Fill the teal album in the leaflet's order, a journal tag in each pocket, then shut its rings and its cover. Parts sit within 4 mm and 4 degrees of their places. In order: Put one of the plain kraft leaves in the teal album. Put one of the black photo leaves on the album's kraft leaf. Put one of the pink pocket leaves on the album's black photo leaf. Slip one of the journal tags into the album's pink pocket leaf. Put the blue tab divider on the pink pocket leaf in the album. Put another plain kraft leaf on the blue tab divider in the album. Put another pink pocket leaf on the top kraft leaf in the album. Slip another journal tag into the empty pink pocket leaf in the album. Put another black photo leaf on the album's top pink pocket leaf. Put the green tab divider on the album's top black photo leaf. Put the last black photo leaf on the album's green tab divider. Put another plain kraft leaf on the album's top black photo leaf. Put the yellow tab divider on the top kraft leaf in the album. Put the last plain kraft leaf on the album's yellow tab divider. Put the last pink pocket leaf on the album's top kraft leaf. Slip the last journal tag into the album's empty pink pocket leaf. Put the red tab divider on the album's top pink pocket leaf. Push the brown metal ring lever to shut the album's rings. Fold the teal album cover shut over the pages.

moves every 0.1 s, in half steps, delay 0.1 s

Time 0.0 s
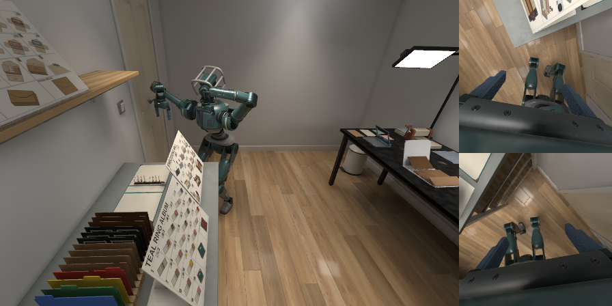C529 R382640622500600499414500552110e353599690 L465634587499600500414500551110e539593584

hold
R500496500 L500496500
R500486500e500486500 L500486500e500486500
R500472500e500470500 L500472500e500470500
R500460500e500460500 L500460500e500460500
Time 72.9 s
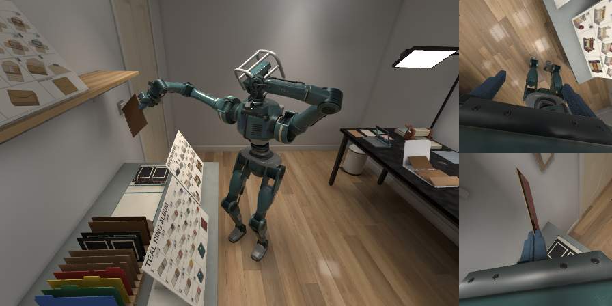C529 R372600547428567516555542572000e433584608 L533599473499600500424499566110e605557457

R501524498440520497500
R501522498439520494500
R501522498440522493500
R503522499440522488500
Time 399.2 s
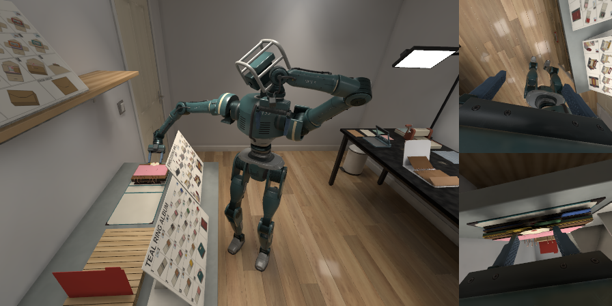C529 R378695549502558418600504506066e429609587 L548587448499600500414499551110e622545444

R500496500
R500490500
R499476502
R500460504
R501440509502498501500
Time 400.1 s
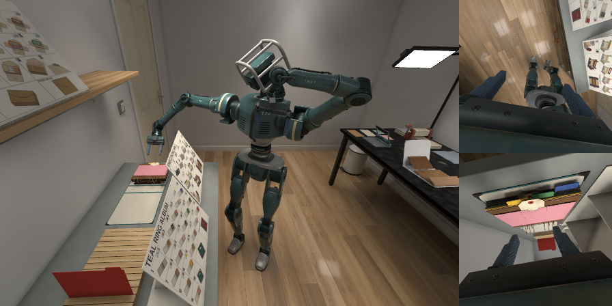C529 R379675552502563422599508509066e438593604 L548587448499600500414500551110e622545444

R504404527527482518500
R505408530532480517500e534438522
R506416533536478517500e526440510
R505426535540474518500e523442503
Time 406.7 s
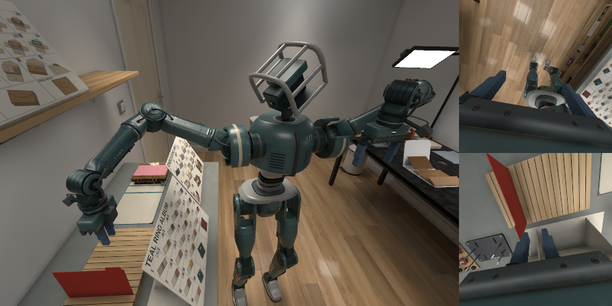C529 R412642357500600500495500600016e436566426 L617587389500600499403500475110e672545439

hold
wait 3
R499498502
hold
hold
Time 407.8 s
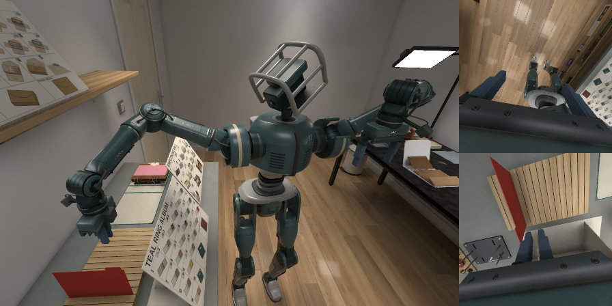C529 R411643355499600500495500600012e435568424 L617587389500600499403499475110e672545439

R457540452499498497500
R456548447
R461552450498500499500
R473550465
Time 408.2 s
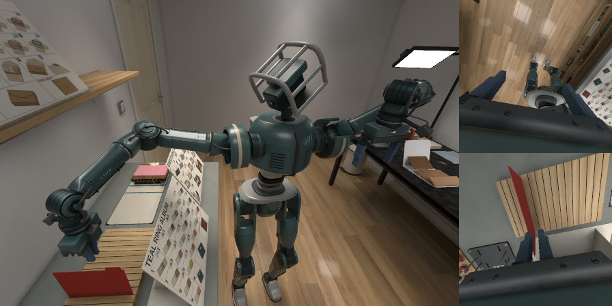C529 R402653345501600500494501600012e432584412 L617587389500600499403499475110e672545439

R483546479
R493538488
R498532496
R498522499
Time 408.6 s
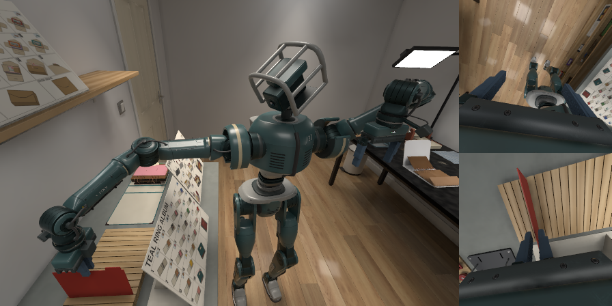C529 R400661342501600499494501600012e432593409 L617587389500600499403499475110e672545439

R500514500
hold
R500502500
hold
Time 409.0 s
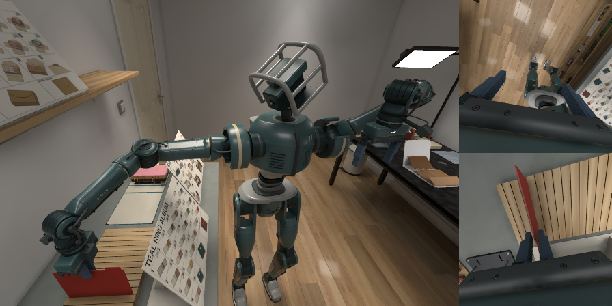C529 R400663342501600499494501600012e432593409 L617587389500600499403499475110e672545439

hold
R500500500500500500488
hold
hold
hold
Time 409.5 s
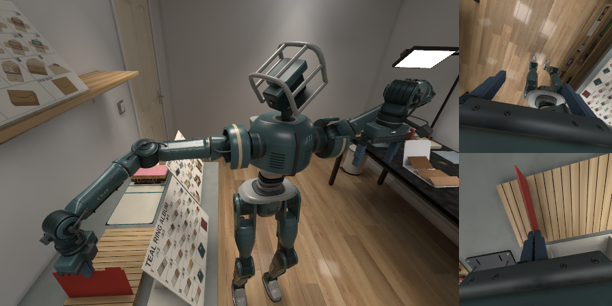C529 R400664342501600499494501600001e432593409 L617587389500600499403499475110e672545439

R500498500
R500492500
R501482498
R501466498
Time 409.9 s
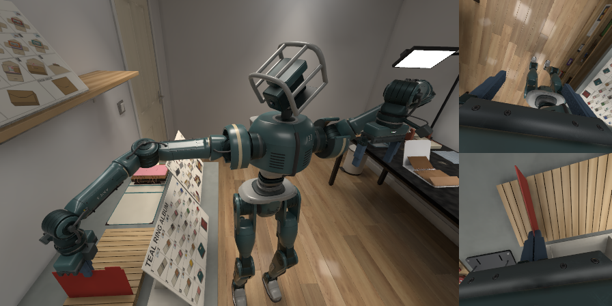C529 R400662342501600499494501600000e432593409 L617587389500600499403499475110e672545439

R503452499499500504500
R504434501499500516500
R512420501498500528500
R516406501498500539500
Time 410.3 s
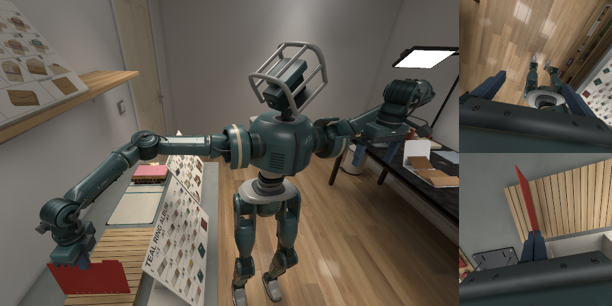C529 R401648342489599498494501600000e432582412 L617587389500600499403500475110e672545439

R519398501498500547500
R519392501497500551500e524420526
R521390502497500551500
R521390502497500551500
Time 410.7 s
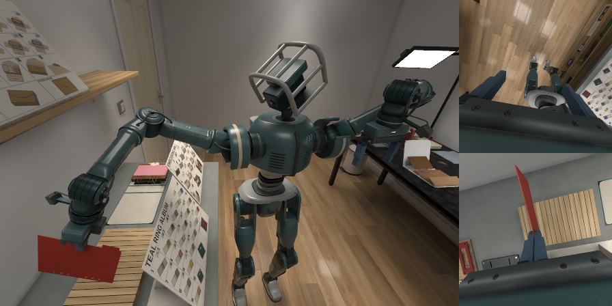C529 R405625342454589496494501600000e438564418 L617587389500600499403500475110e672545439

R522390500497500551500
R522392500497500548500
R522400500497502544500
R516422501498502535500
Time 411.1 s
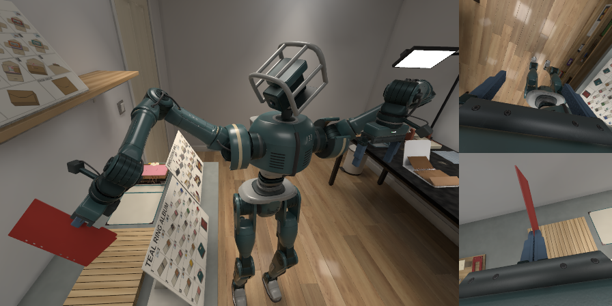C529 R410602343426567495494501600000e447549418 L617587389500600499403500475110e672545439

R510450499500500522500
R503476499501500510500
hold
hold
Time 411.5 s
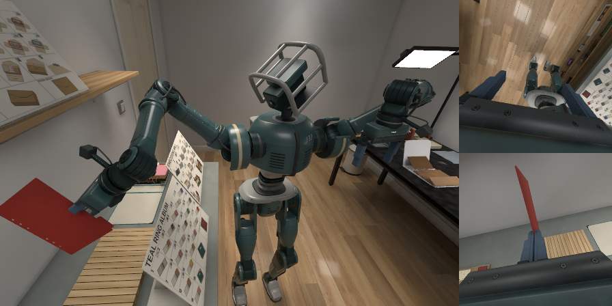C529 R411595343419558495495501600000e450545418 L617587389500600499403500475110e672545439

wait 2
B496500497
B486501488
B471502475
B457503464
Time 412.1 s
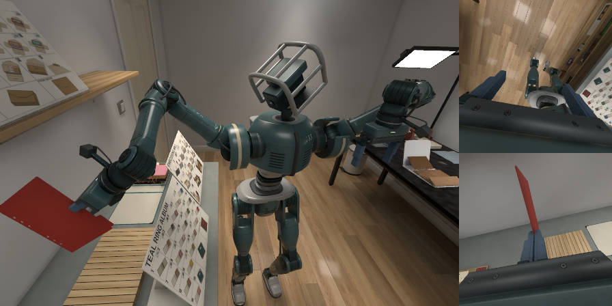C529 R408596349419559497497500600000e448545428 L615587390499600500403499478110e671545441

B447504456
B443505452
R503500499499498502500 B442506451
B447505454
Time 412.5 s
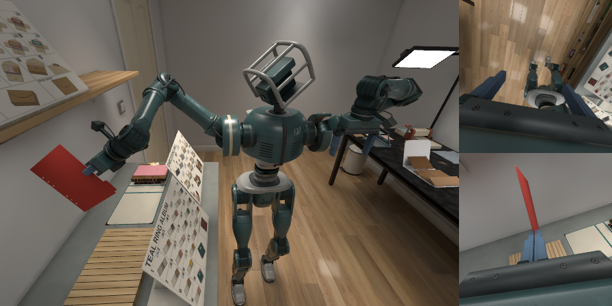C529 R392596394419559508510501599000e442545467 L602587407500600499400500491110e664545449

B455504462
B468503472
B483502485
B492500492
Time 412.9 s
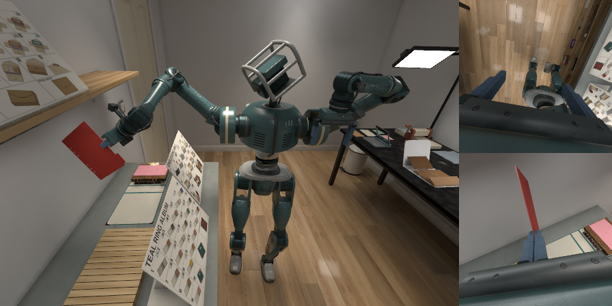C529 R384595430420558515520502598000e441545493 L595586421500600499400500501110e661545455

R500500494 B487497488
B473494476
B458491464
B447490455
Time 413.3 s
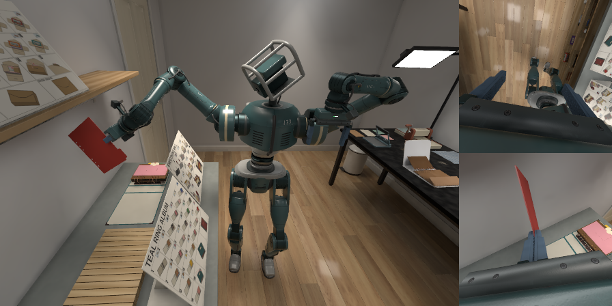C529 R380596445421558520525501597000e439545510 L590587426499600500400499506110e656545458

B442490451
B442490451
B447491455
B457492463
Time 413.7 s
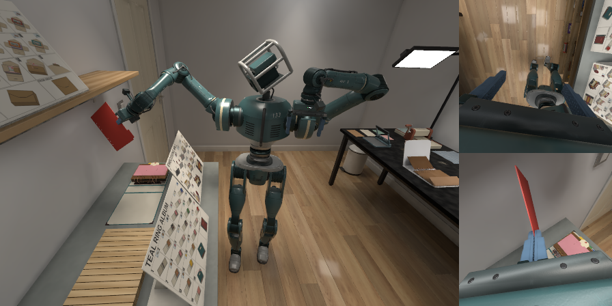C529 R370595497425558531539501592000e439545552 L576587448499600500402500521110e646545469

B469494473
B484497485
hold
hold
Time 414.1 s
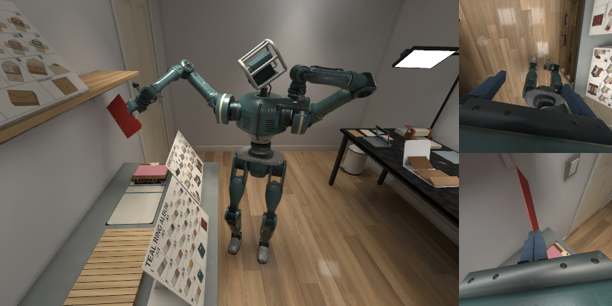C529 R369595522427558536545502589000e441545567 L570586459499600499404500528110e643545473

hold
R500500502500502500500
hold
hold
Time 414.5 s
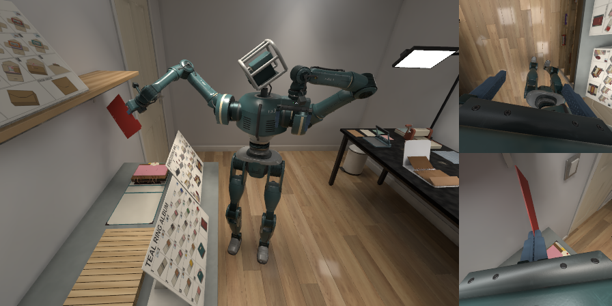C529 R369595520427558536545501589000e440545566 L570587457499600500404500527110e643545473

hold
R502500504490502501500
R501502512478506503500
R503506520462510506500
